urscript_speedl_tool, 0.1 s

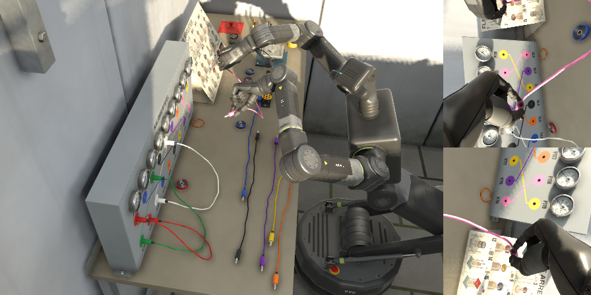R 8 977 1444, -34 71 61, -78 14 -61, 2, tips 14 35 124, 17 60 125, 6 45 63, -10 43 56, -22 42 51. L 46 961 1142, -54 75 -38, 55 -3 -84, 3, tips 12 -34 124, 16 -58 125, 7 -45 62, -10 -43 56, -22 -42 51. Base. Camera 1182, 0 71 71, 100 0 0

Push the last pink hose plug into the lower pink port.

speedl(in_tool([0.114, 0.121, 0.038, -0.54, -0.14, -0.44]), a=5) # right
rq_move(255) # right
set_thumb([0.000, 0.000, 0.000]) # right
set_index([0.000, 0.000, 0.000]) # right
set_middle([0.000, 0.000, 0.000]) # right
set_ring([0.000, 0.000, 0.000]) # right
set_little([0.000, 0.000, 0.000]) # right
speedl(in_tool([0.010, -0.106, 0.025, 0.60, -0.04, 0.38]), a=5) # left
rq_move(255) # left
set_thumb([0.000, 0.000, 0.000]) # left
set_index([0.000, 0.000, 0.000]) # left
set_middle([0.000, 0.000, 0.000]) # left
set_ring([0.000, 0.000, 0.000]) # left
set_little([0.000, 0.000, 0.000]) # left
set_base([0.000, 0.000, 0.00])
